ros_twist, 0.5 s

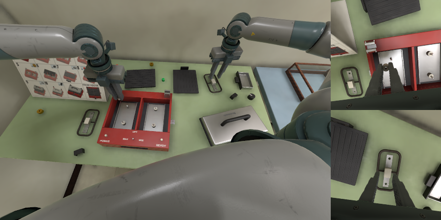R 511 -445 62, -1 1 -100, -17 -99 0, 36. L 500 71 114, 0 1 -100, -39 -92 -1, 16. Base. Camera 118 -24 588, 46 -15 -87, -32 -95 0

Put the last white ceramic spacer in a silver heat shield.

right_twist: {linear: {x: 0.003, y: -0.008, z: -0.012}, angular: {x: 0.01, y: -0.01, z: 0.02}}
right_gripper: {position: 0.036}
left_twist: {linear: {x: -0.009, y: -0.021, z: -0.084}, angular: {x: 0.00, y: 0.00, z: 0.00}}
left_gripper: {position: 0.009}
cmd_vel: {linear: {x: 0.000, y: 0.000}, angular: {z: 0.000}}
